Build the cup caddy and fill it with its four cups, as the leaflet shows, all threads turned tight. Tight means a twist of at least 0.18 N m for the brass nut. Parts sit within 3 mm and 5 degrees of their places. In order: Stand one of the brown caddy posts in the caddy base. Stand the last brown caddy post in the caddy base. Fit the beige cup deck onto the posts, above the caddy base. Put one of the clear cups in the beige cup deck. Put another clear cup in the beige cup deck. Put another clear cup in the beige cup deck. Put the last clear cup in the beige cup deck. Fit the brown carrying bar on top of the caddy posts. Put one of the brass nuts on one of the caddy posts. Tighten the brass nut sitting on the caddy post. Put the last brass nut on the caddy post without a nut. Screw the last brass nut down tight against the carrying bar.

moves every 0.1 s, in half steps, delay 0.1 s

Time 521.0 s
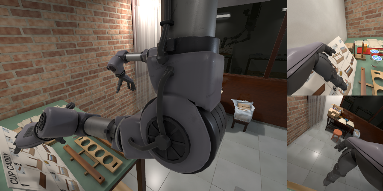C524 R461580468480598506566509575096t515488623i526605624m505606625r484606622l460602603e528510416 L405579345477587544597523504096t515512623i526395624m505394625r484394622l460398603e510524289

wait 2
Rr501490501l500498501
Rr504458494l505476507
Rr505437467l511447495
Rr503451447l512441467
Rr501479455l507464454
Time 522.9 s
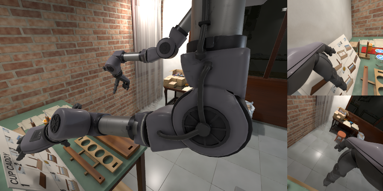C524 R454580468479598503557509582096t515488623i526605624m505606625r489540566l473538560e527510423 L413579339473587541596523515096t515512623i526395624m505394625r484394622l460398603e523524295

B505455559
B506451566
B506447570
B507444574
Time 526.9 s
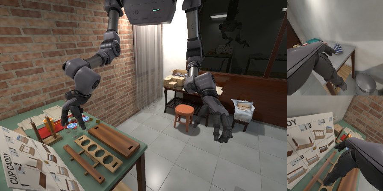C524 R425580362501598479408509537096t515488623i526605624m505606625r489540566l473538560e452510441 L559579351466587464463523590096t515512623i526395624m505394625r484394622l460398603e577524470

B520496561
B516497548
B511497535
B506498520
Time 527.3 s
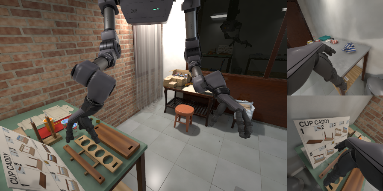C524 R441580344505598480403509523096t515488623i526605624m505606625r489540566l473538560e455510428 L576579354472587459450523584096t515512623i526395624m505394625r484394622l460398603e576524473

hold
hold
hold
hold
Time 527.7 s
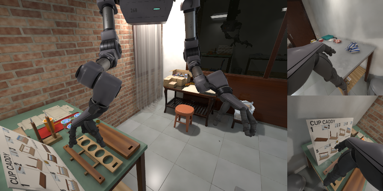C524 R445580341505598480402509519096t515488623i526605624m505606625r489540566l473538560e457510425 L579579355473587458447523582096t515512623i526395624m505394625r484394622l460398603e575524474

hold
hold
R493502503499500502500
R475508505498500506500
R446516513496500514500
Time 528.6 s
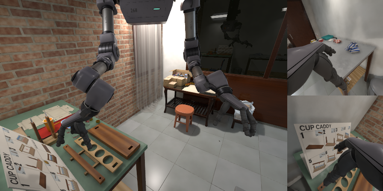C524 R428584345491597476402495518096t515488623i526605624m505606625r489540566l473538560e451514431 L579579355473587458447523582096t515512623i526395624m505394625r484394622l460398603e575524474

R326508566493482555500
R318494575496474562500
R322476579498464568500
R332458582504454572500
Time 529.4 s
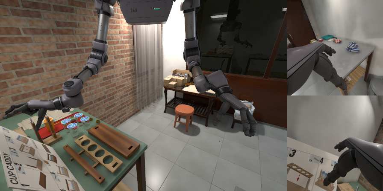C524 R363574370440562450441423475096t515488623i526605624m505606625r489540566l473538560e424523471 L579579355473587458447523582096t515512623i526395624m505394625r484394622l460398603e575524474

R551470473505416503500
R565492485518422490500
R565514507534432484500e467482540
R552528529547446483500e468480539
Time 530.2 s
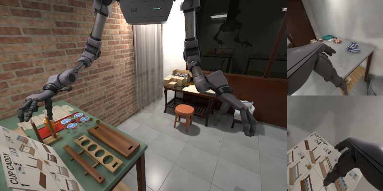C524 R380575376500588452485453413096t515488623i526605624m505606625r489540566l473538560e408515491 L579579355473587458447523582096t515512623i526395624m505394625r484394622l460398603e575524474

R455518583558520509500
R442502582551528514500
R440490573540532519500
R439480568532536524500
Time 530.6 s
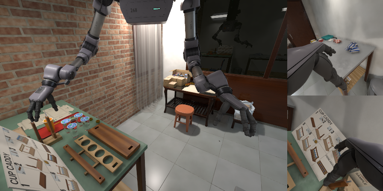C524 R372580395494599492475491404096t515488623i526605624m505606625r489540566l473538560e403510497 L579579355473587458447523582096t515512623i526395624m505394625r484394622l460398603e575524474

R445472559524536525500
R448468550520532525500
R458470539512528522500
R467470529509524520500
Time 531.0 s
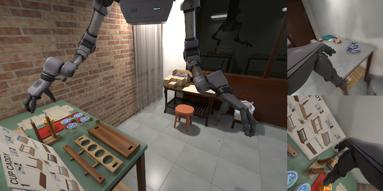C524 R360574409478597515452503412096t515488623i526605624m505606625r489540566l473538560e399506500 L579579355473587458447523582096t515512623i526395624m505394625r484394622l460398603e575524474

R476478522505518515500
R484484513503510509500
R493492507501504506500
hold
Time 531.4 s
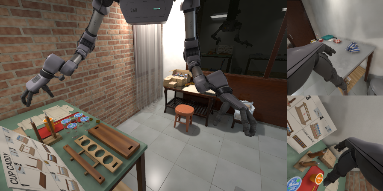C524 R354569414470593522441500419096t515488623i526605624m505606625r489540566l473538560e397505502 L579579355473587458447523582096t515512623i526395624m505394625r484394622l460398603e575524474

R501502498
hold
hold
R500508500t500503501i500497501m500496500
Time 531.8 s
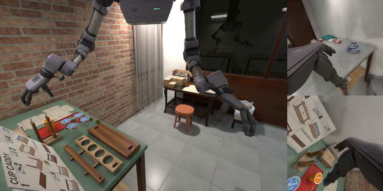C524 R353569414470593522440500420096t515488623i526605624m505606625r489540566l473538560e398505502 L579579355473587458447523582096t515512623i526395624m505394625r484394622l460398603e575524474

R500518500t500507501i499493501m500493500
R502538501t500510501i499490501m500490500
R502558501t500511500i499490500m500490500
R503566499t500510500i499491500m500489500
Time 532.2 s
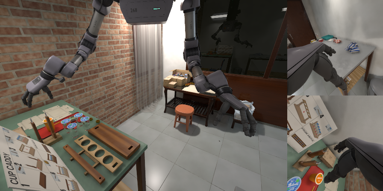C524 R353574414470593522440500420085t515497624i525596626m505597625r489540566l473538560e403509499 L579579355473587458447523582096t515512623i526395624m505394625r484394622l460398603e575524474

R501558498t500510500i499490500m500489500
R500542500t500510500i499490500m500489500
R499528502t500511500i499490500m500489500
R500514500t500511500i499490500m500490500
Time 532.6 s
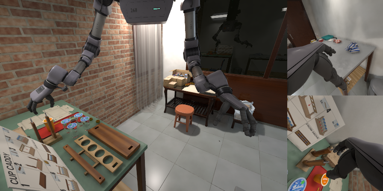C524 R354584414470593522440500420062t515508624i524585626m505585625r489540566l473538560e407513496 L579579355474587458447523582096t515512623i526395624m505394625r484394622l460398603e575524474

Rt500510500i499490500m500490500
R500500500t500504500i500495500m500495500
Rt500502500i500496500m500496500
Rt500503500
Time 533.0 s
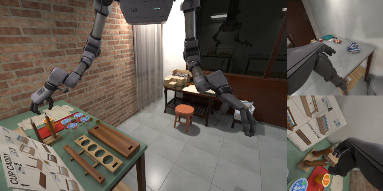C524 R354586414470593522440500420039t515519624i523573626m505573625r489540566l473538560e408514495 L579579355473587458447523582096t515512623i526395624m505394625r484394622l460398603e575524474

R499506502t500504500i500495500m500495500
R497516501t500504500i499493500m500495500
R497532501501500498500t500504500i499493500m500495500
R497548501t500504500i499493500m500495500
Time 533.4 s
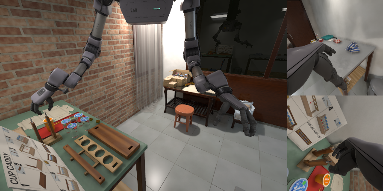C524 R353589414470593522440500420029t515523624i522567626m505567625r489540566l473538560e409515494 L579579355473587458447523582096t515512623i526395624m505394625r484394622l460398603e575524474

R500552500t500505500i499493499m500495500
R502546501t500505500i499493499m500495500
R500536500t500505500i499494500m500495500
R500524500t500505500i500496500m500495500
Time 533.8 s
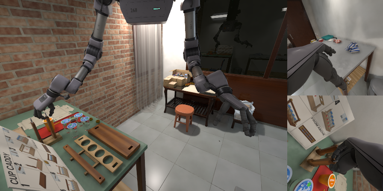C524 R353599414470593523440501420016t515529624i521558625m505561625r489540566l473538560e413518489 L579579355474587458447523582096t515512623i526395624m505394625r484394622l460398603e575524474

R500512500t500505500i500495500m500495500
Rt499500500i500499500m500495500
Rm500494500
Rt501509497i500495498m500497498l500500499
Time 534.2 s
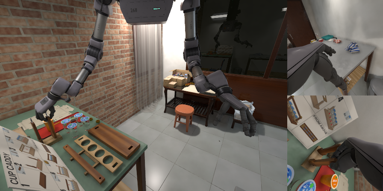C524 R353601414470593523440501420010t515531625i521555626m505556626r489540566l473538560e414518488 L579579355473587458447523582096t515512623i526395624m505394625r484394622l460398603e575524474

Rt502521493i499490496m500494496r500501498l500500497
Rt503530488i499485494m500491493r500500497
Rt502522493i499488496m500493496r500500497l500500497
Rm500492496r500500497
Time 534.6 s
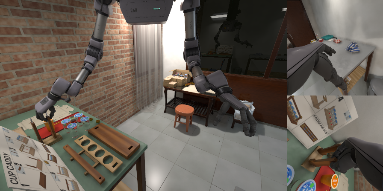C524 R353601414470593523440501420006t515533624i521555626m505555625r489540564l473538557e414518488 L579579355473587458447523582096t515512623i526395624m505394625r484394622l460398603e575524474

Rt503520493i499488495r500500497l500500498
Ri499487495r500500497l500500498
hold
R500490500r500501497l500501498
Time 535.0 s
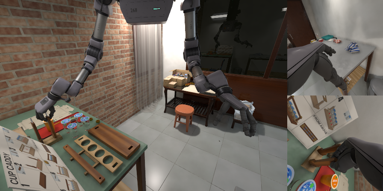C524 R353601414470593523440501420007t515533624i521555626m505555625r489540560l473538554e413518488 L579579355473587458447523582096t515512623i526395624m505394625r484394622l460398603e575524474

R500476500
R513464494500492500500
R536460485500480500500r500501498l500501498
R557468475500470500500t503523492i499486494m500491496
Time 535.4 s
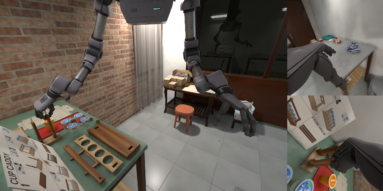C524 R354597414470593522442500419007t515533624i521555626m505555625r488541558l473539553e412517491 L579579355473587458447523582096t515512623i526395624m505394625r484394622l460398603e575524474

R568482468500464500500t504525490i499484493m500489495r500501499
R570494467500462500500t504528488i499483492m500488493r500501499l500501499
R571498468498460499500
R569498471499462497500r500501500
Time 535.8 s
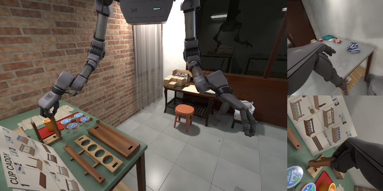C524 R366592408465593514463500407006t515534624i521555626m505555625r488542556l472540551e416518495 L579579355474587458447523582096t515512623i526395624m505394625r484394622l460398603e575524474

R570496474501462498500m500489494
R566496479500462500500
R563496488500460500500t504524491i499485494m500490495
R557496501500462500500t503521492i499486494m500492496
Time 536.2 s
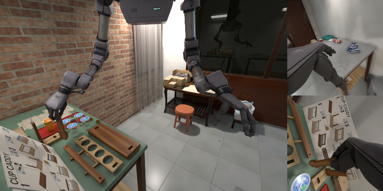C524 R381592401463593504490500401006t515534624i521555626m505555625r488543556l472540551e423520496 L579579355474587458447523582096t515512623i526395624m505394625r484394622l460398603e575524474

R555496507498462499500t504524491i499485494m500490495
R555498519499462497500t503521492i499486494m500492496
R549496527501460498500
R545496537500460500500t504524491i499484493m500490495
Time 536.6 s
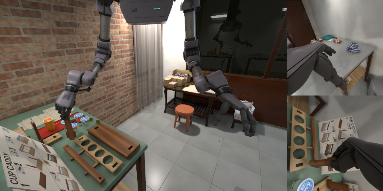C524 R392591402463593494517500401006t515534624i521555626m505555625r488543556l472540551e426519502 L579579355473587458447523582096t515512623i526395624m505394625r484394622l460398603e575524474

R540496545500462500500t504526489i499483492m500489494
R536498555501462498500t504528488m500488494
R533498562501462498500
R531496570501462498500
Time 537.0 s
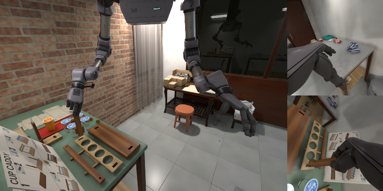C524 R402590411466593484543500410006t515534624i521555626m505555625r488543556l472540551e424514512 L579579355473587458447523582096t515512623i526395624m505394625r484394622l460398603e575524474

R531496573500462500500
R530498572500462500500
R528498571501462498500
R524502561501468498500
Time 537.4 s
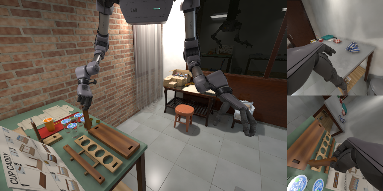C524 R409589424471593475566500425006t515534624i521555626m505555625r488543556l472540551e418505523 L579579355473587458447523582096t515512623i526395624m505394625r484394622l460398603e575524474

R518508550501474498500
R514516533501482498500
R506520516t504525490i499484493m500490494
R501518506t503522492i499485494m500491496
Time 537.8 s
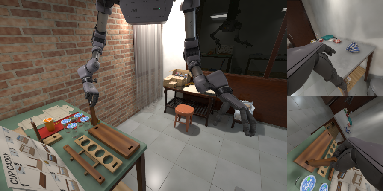C524 R413591435477593470579500439006t515534624i521555626m505555625r488543556l472540551e413499528 L579579355473587458447523582096t515512623i526395624m505394625r484394622l460398603e575524474

R500512500500498500500t503519493i499486494m500492496
R497506501
R500504500
hold
